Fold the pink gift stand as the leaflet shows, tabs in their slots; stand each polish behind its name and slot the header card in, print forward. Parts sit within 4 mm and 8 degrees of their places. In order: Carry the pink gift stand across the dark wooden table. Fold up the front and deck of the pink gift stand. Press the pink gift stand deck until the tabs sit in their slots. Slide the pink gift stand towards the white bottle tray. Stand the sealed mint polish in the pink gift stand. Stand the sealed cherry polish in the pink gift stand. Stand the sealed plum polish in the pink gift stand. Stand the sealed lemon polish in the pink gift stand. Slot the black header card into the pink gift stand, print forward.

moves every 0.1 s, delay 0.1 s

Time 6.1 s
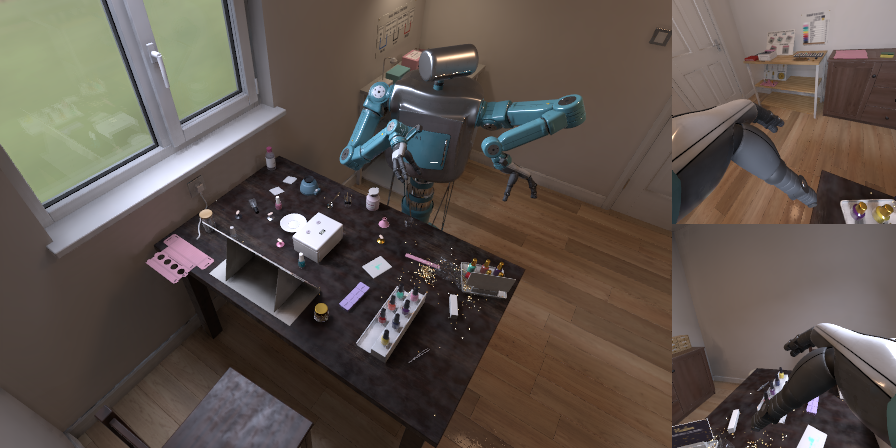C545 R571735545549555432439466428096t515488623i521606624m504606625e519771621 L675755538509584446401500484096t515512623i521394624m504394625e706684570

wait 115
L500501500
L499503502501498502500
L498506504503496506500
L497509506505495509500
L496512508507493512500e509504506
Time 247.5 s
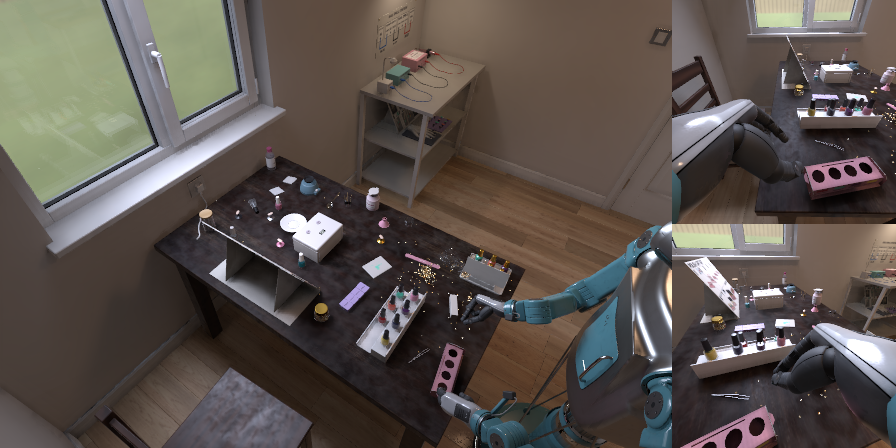C545 R604787421439577479467499594000t514541624i517552626m506544570e704776440 L581782362518577562596500472021t515478624i515428625m506457574e628734261

R480512455500494500500e481498476
R482516460500495500500e482496482 L500500500
R484519465499495501500i500497499e481493493
R486523470499496500500e479492501
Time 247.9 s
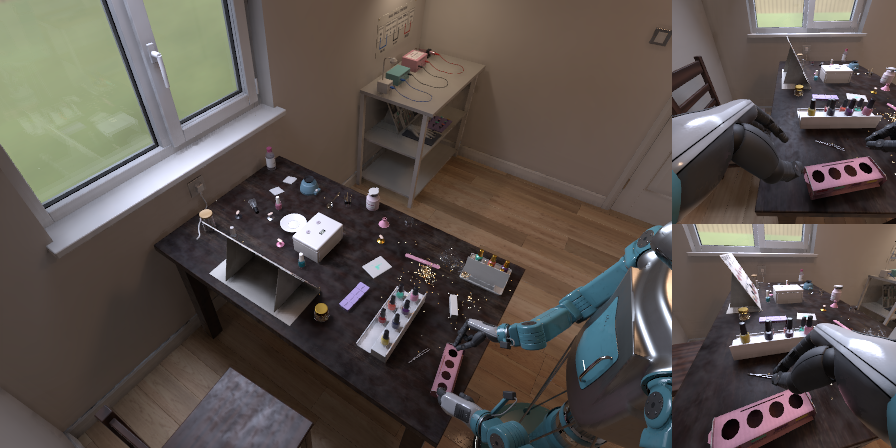C545 R595793402441577475460499592000t514541624i518552626m506544568e695775430 L581782362518577562596500472021t515478624i515428625m506457574e628734261

R489524475499497500500e479492502
R493515486500498500500t501504499e487495502
R498505496t501504498
Ri501498499
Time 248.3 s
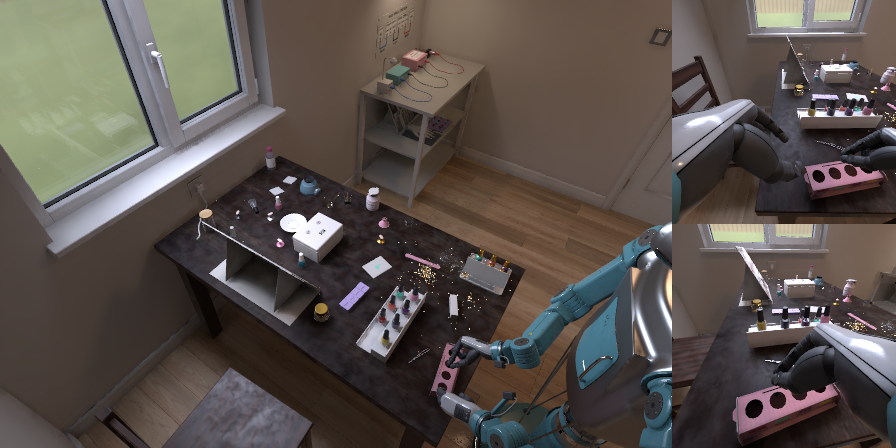C545 R591801394442577473457499590000t515540624i517551626m506544568e687771430 L581782362518577562596500472021t515478624i515428625m506457574e628734261

hold
hold
Rt500503499i500501500
Rm500500501
hold
hold
Rm500500501
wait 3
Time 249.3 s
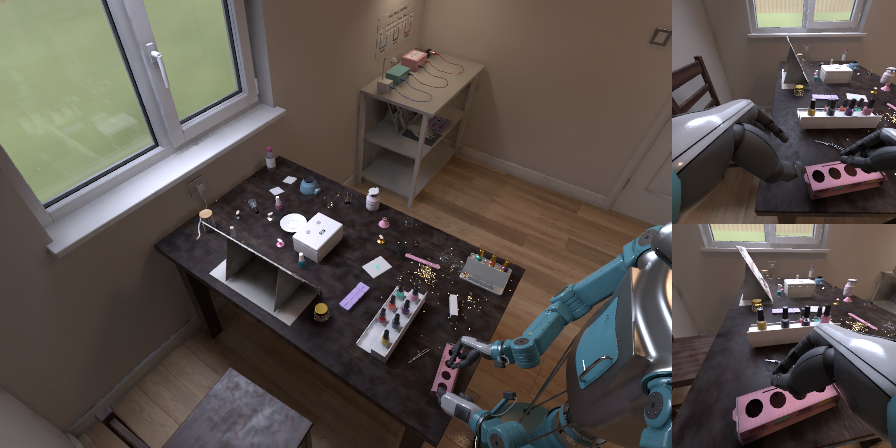C545 R591801394442577472457500590000t515539624i518550625m506543570e687771430 L581782362518577562596500472021t515478624i515428625m506457574e628734261

hold
Ri500502500
R503500504t500503498
R512497522500503500500t500496500i500509502m500500501
R521494540500506500500t500485500i499520503m500500503
R526493547500507500500t500479500i499526501m500500504e526505532
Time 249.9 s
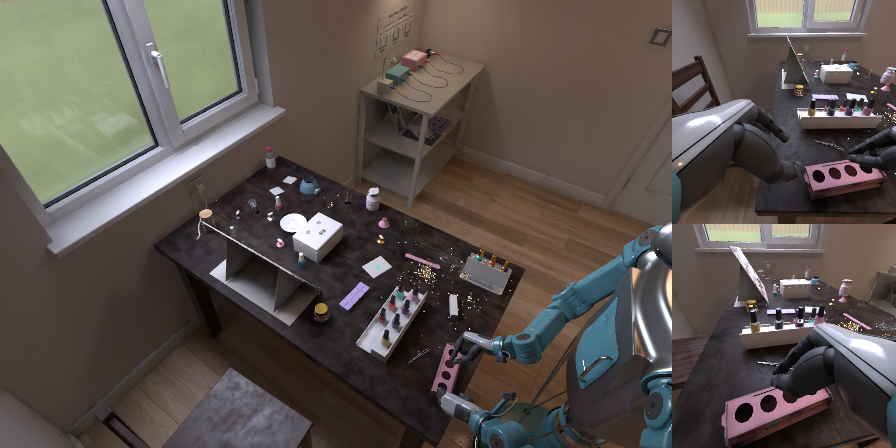C545 R595800400441577474459500591000t515537624i518552626m506543570e689772433 L581782362518577562596500472021t515478624i515428625m506457574e628734261

R526493548500507500500t500483500i498521500e525502533
R525493548500507500500t500491500e526500531
R525493548500507500500t500498500i498504498e527498530
R526493548500507500500i499500499e528496529
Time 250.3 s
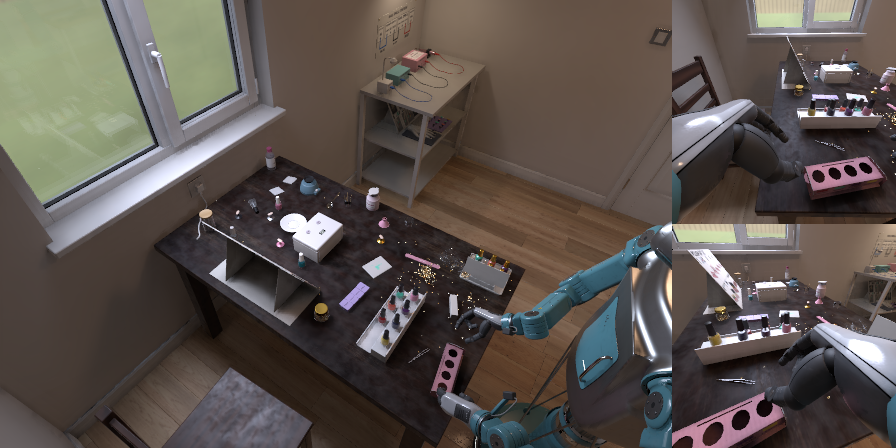C545 R606797421439576480469500595026t514519624i516575627m506543574e701774446 L581782362518577562596500472021t515478624i515428625m506457574e628734261

R526493548500507500500t500501500e528494528
R525492548500507500500i500499500e528491528
R525492548500507500500t500501500e527488528
R525493548501508500500i500499500e528486527
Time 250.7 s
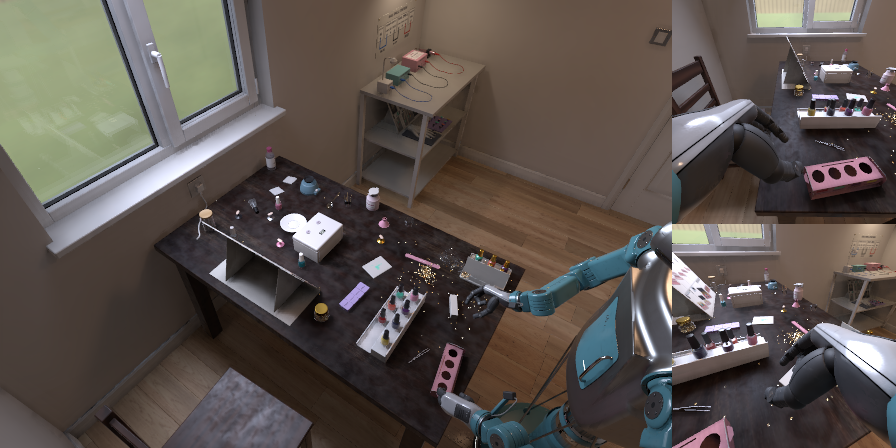C545 R617793442437576486479500598025t515519624i515574626m506543574e713771459 L581782362518577562596500472021t515478624i515428625m506457574e628734261

R526493548501508500500e528484526
R526493547500507500500t501502500i500498499e529481526
R525493547500507500500e528478526
R525493548500507500500e528474525
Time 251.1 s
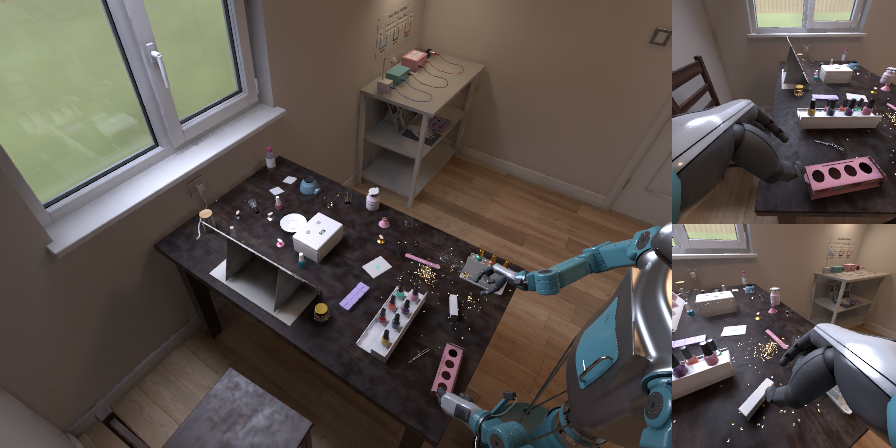C545 R628790463436576493489500599023t515520624i516573625m506543574e726764471 L581782362518577562596500472021t515478624i515428625m506457574e628734261

R525494548500507499500e528471524
R526495548500507499500e527468523
R525497548501506500500e526465521
R525498547501506500500e523462520
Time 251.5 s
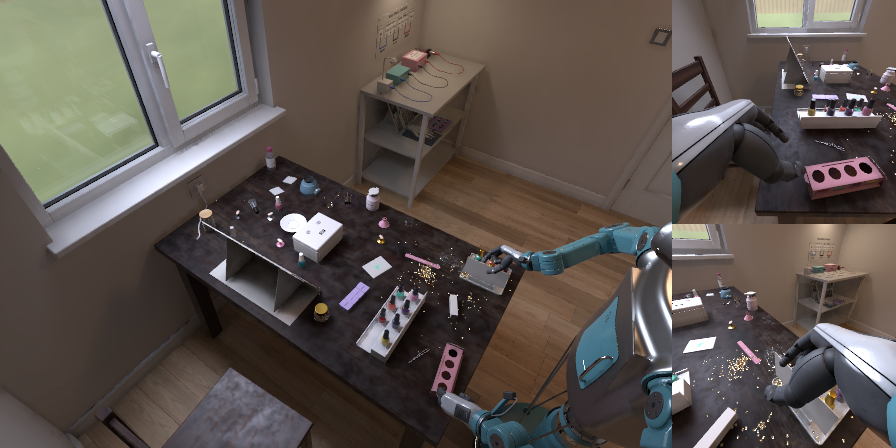C545 R640788483436577499499500600021t515521624i516572625m506543574e738751481 L581782362518577562596500472021t515478624i515428625m506457574e628734261

R525498547500506500500
R525498547500506500500
R525501547500506500500
R522509542500506500500
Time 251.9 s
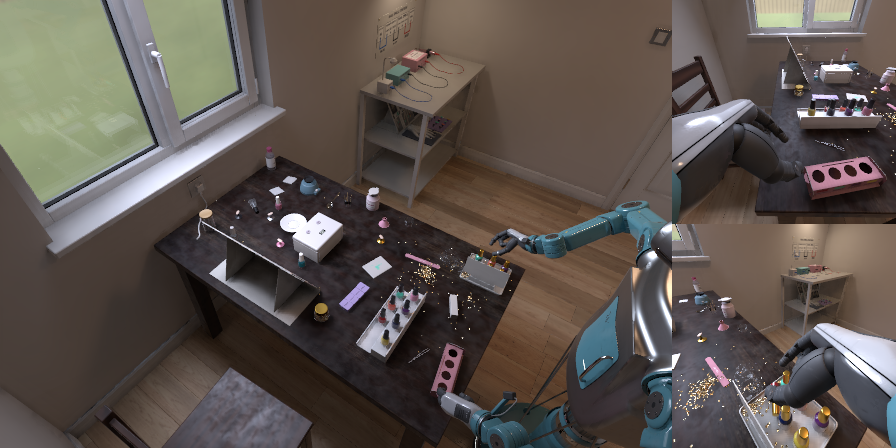C545 R651787504436576505508500600021t515521624i516572625m506543574e747734489 L581782362518577562596500472021t515478624i515428625m506457574e628734261

R517519534501505500500e503490503
R506528522501503499500
R494534511500502499500
R486534505
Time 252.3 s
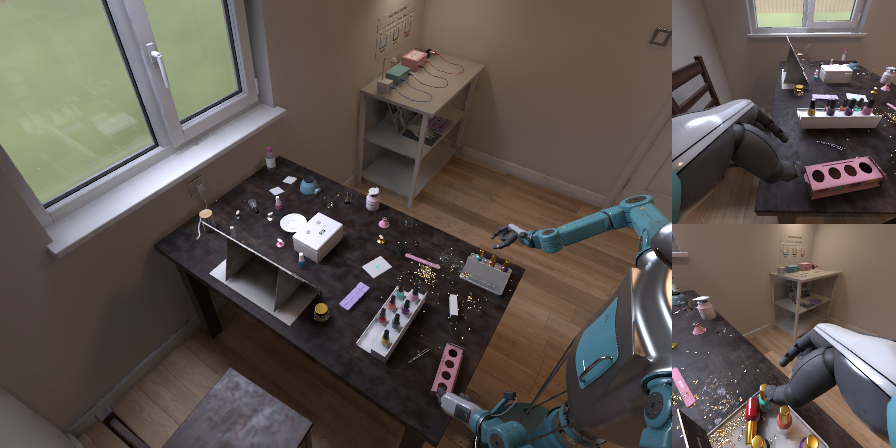C545 R656796517436577509513500599021t515521624i516572625m506543574e749729490 L581782362518577562596500472021t515478624i515428625m506457574e628734261

R484531502
R486525500
R490518500
R495509500
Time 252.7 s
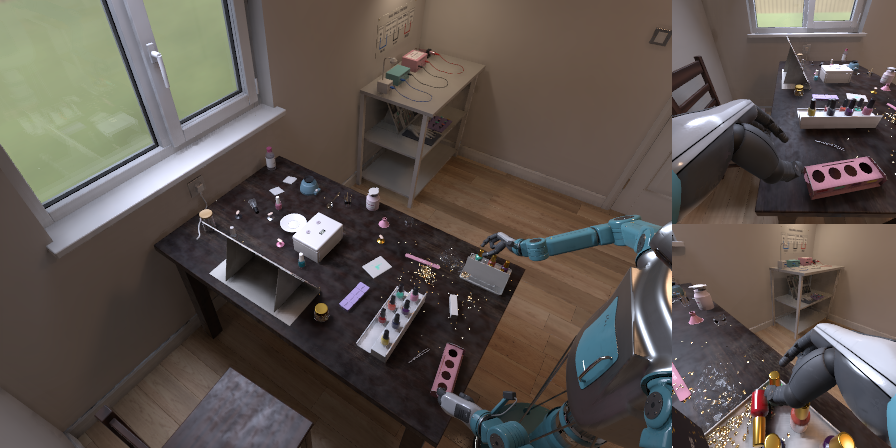C545 R649809518436577509514500599021t515521624i516572625m506543574e744745484 L581782362518577562596500472021t515478624i515428625m506457574e628734261

R498503500
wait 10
Rt500499500i500501500
Rt500503500i500497500
hold
Rt500504500
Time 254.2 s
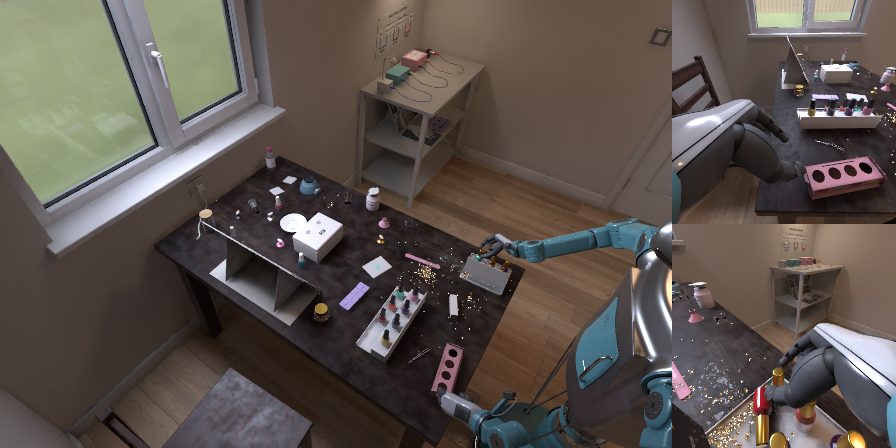C545 R649810518436577509514500599021t515521624i516572625m506543574e743747483 L581782362518577562596500472021t515478624i515428625m506457574e628734261

Rt499503500i499497500
Rt499503500
Rt500503500i500497500
Rt500503500i500496500
Rt500503500
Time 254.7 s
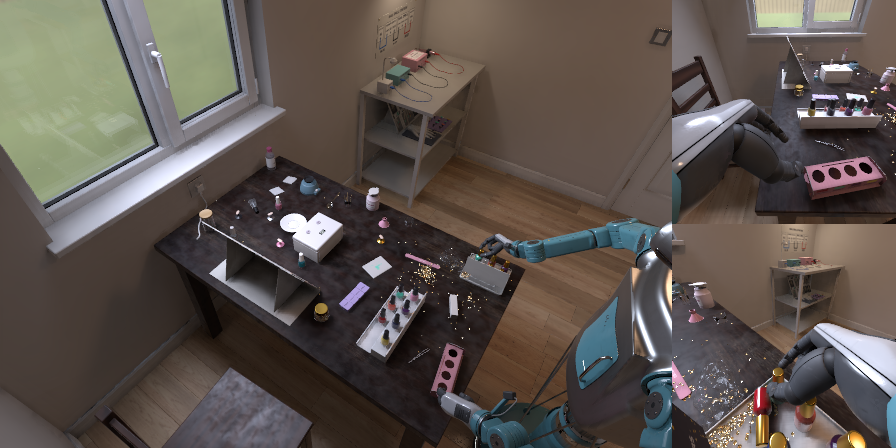C545 R649810518436577509514500599014t515527624i515567625m506543574e743747483 L581782362518577562596500472021t515478624i515428625m506457574e628734261

Rt500503500i500497500
Rt500503500i500496500
Rt500503500
Rt500503500i500496500
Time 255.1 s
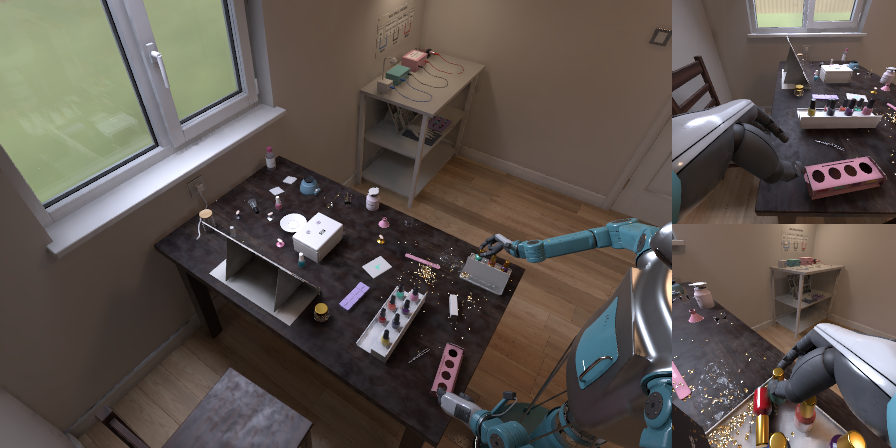C545 R649810518436577509514500599008t515530624i515563625m506543574e743747483 L581782362518577562596500472021t515478624i515428625m506457574e628734261

Rt500503500i500496500
Rt500503500i501496500
Ri500497499
Rt500507498i501493498m500500498
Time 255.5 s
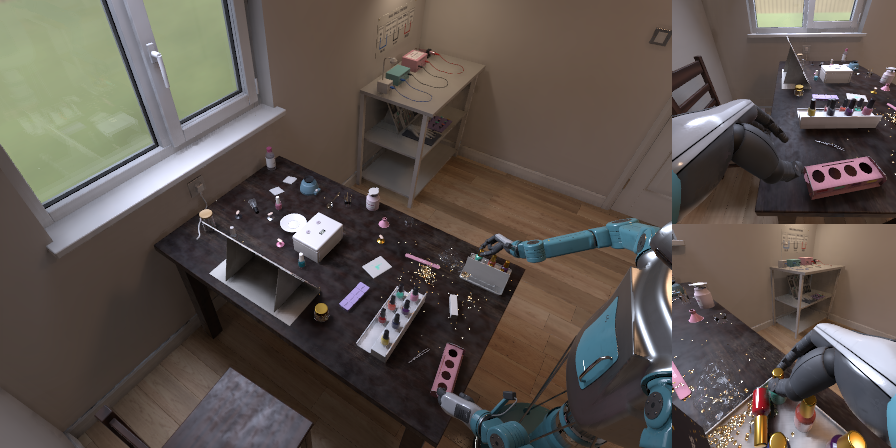C545 R649810518436577509514500599005t515532624i516561626m506543574e743747483 L581782362518577562596500472021t515478624i515428625m506457574e628734261

Rt501512496i502489496m500500497
hold
Rt501513496i502487496m500500497
Rm500500497
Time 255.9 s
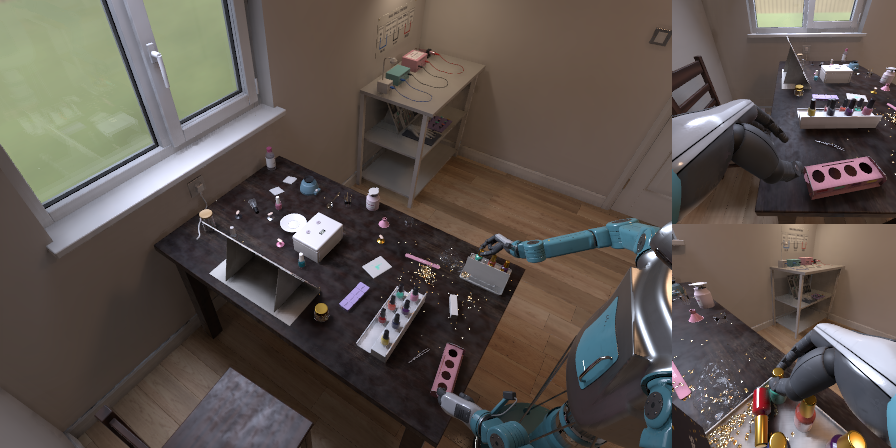C545 R649810518436577509514500599004t515533624i516560625m506544571e743747483 L581782362518577562596500472021t515478624i515428625m506457574e628734261

Rm500500497
Rm500500497
hold
Rm500500497
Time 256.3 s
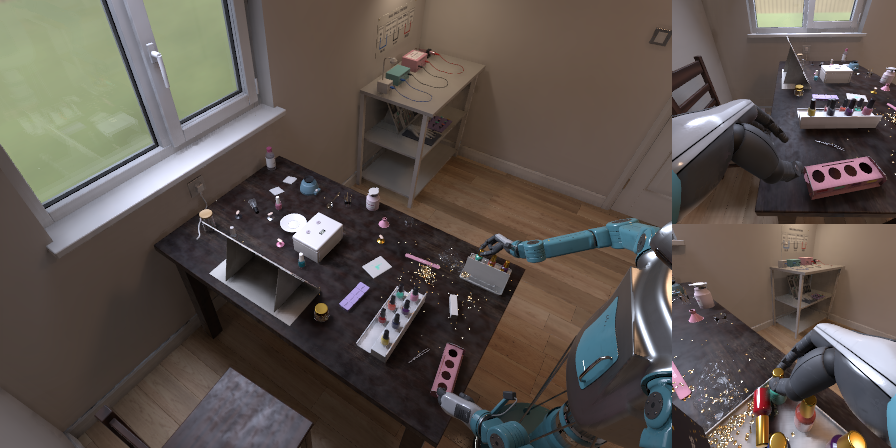C545 R649810518436577509514500599004t515533624i516560625m507544568e743747483 L581782362518577562596500472021t515478624i515428625m506457574e628734261

R500498500
R500486500m500500497e502489507
R500472499500499500500e505480512
R499458497500498500500e506471516
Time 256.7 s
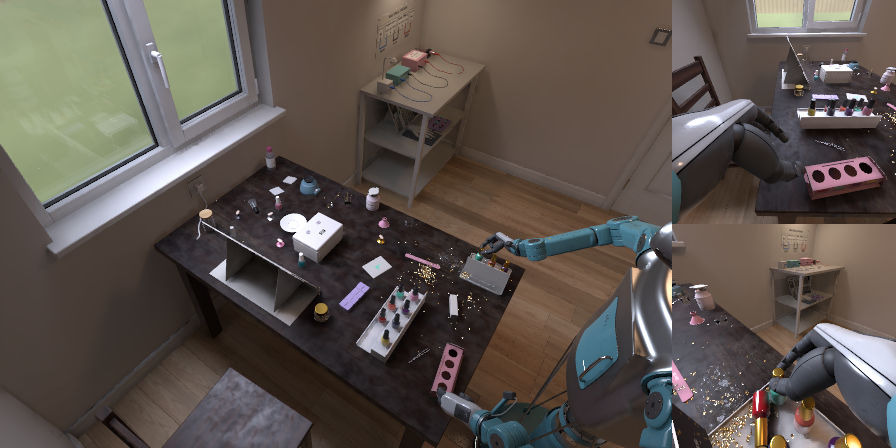C545 R648806518436577509514500599004t515533624i516560625m507544565e743746484 L581782362518577562596500472021t515478624i515428625m506457574e628734261

R498449495500497500500m500501498e506465518
R496446492500496500500e504462518
R493450487500496500500e501467515
R487462474500495500500
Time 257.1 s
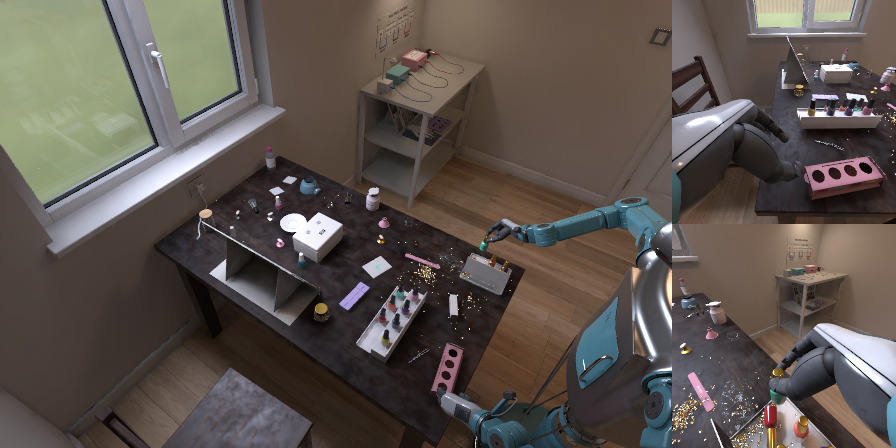C545 R647785515436577506510500600004t515533624i516560625m507545563e746732491 L581782362518577562596500472021t515478624i515428625m506457574e628734261

R481476461500493500500
R478489453500492500500
R477498450500492500500
R476502449500493500500e475539485
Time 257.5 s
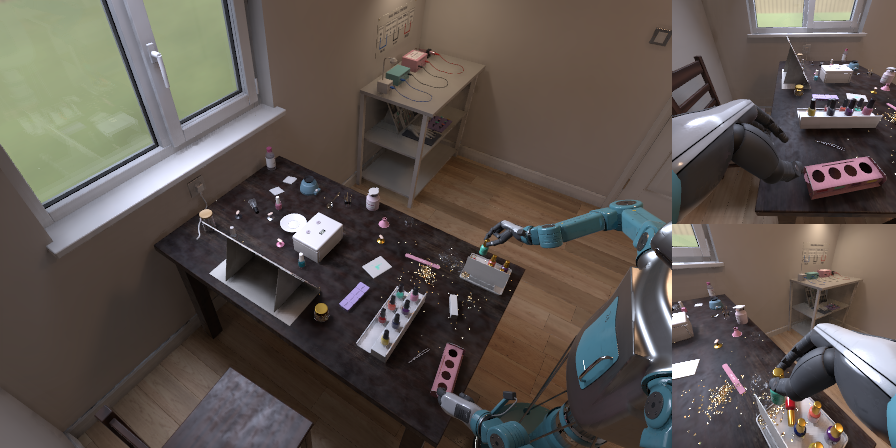C545 R639776498436577500500500600004t515533624i516560625m507545562e742734491 L581782362518577562596500472021t515478624i515428625m506457574e628734261

R476503449500493500500e471536484
R476504449500493501500e470535481
R477507450499493501500e470533478
R477508450499494500500e469530475
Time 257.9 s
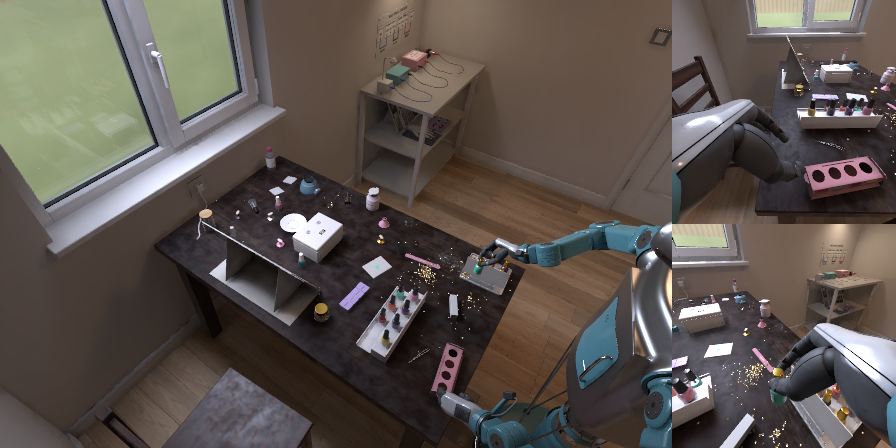C545 R629778476436576494490500599004t515533624i516560625m507545562e730751484 L581782362518577562596500472021t515478624i515428625m506457574e628734261

R477508450500494500500t503512497e468527473
R477508450500493500500e469523473
R477509450499493500500e469520472
R477509450499494500500e470517471
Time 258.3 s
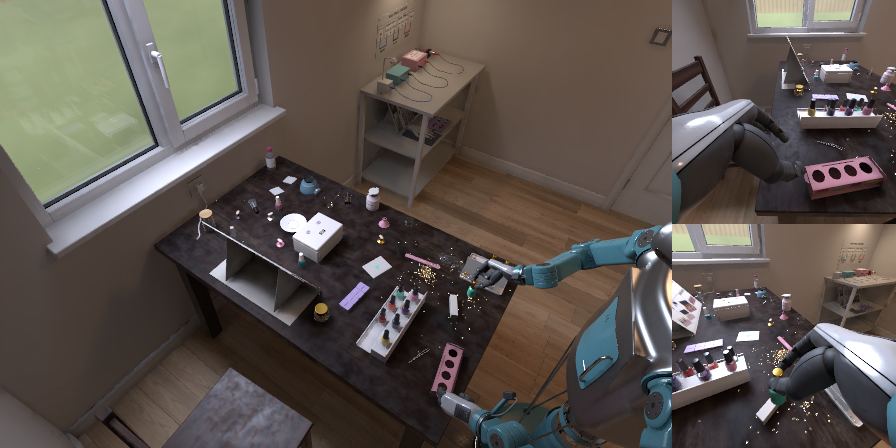C545 R619781454437577487480500598004t516533624i516559625m507545562e716763473 L581782362518577562596500472021t515478624i515428625m506457574e628734261

R477509449500494501500e470514470
R477509450500494501500e472511469
R477509450500493500500e473509469
R477508450500493500500e473506469
